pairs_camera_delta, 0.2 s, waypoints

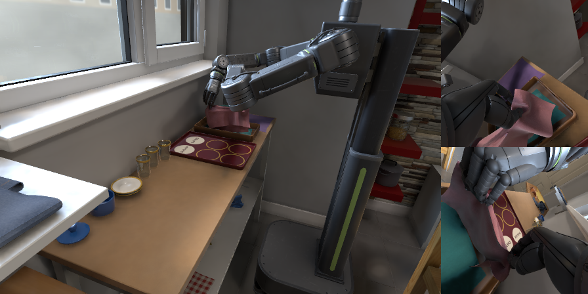R -45 -203 1277, -28 83 48, -10 48 -87, 0, tips 16 40 101, 16 48 106, 4 32 102, -11 39 102, -23 40 92. L 91 -176 1236, -10 89 44, -33 38 -86, 0, tips 17 -37 101, 18 -48 106, 3 -36 104, -11 -38 103, -23 -39 92. Base. Camera 514, 5 -90 -43

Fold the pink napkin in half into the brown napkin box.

R: position x=+0 y=+0 z=+0 thumb thumb_x=-1 thumb_y=+7 thumb_z=-3 index index_x=+0 index_y=-14 index_z=-6 middle middle_x=+0 middle_y=+0 middle_z=+0 ring ring_x=+0 ring_y=+1 ring_z=+0 little little_x=+0 little_y=+1 little_z=+0 | L: position x=+0 y=+0 z=+0 grip=+1 thumb thumb_x=-3 thumb_y=-7 thumb_z=-3 index index_x=-1 index_y=+11 index_z=-4 middle middle_x=+1 middle_y=+3 middle_z=-2 ring ring_x=+0 ring_y=-1 ring_z=+0 little little_x=+0 little_y=-1 little_z=+0 | base forward=+0 left=+0 turn_left=+0.0
